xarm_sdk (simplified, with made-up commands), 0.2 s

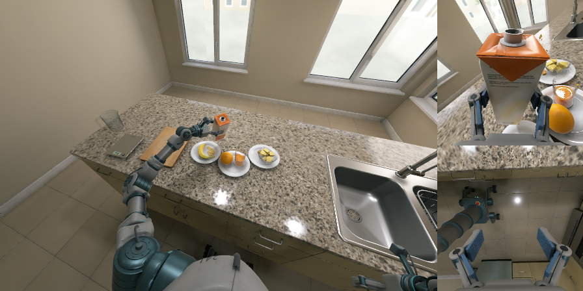R 209 -419 192, 0 0 -100, 0 -100 0, 96. L 694 253 259, 77 -59 -22, -63 -66 -41, 66. Base. Head 20 47. Camera 70 26 809, 64 24 -73, 34 -94 0
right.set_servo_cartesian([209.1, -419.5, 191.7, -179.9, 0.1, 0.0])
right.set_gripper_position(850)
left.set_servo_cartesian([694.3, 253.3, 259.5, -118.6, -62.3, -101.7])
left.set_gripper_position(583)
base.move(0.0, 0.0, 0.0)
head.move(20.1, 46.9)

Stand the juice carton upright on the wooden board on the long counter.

right.set_servo_cartesian([208.8, -419.5, 191.8, -180.0, 0.1, 0.0])
left.set_servo_cartesian([686.8, 306.1, 268.9, -122.1, -65.8, -94.0])
left.set_gripper_position(531)
base.move(-0.2, 0.0, 0.0)
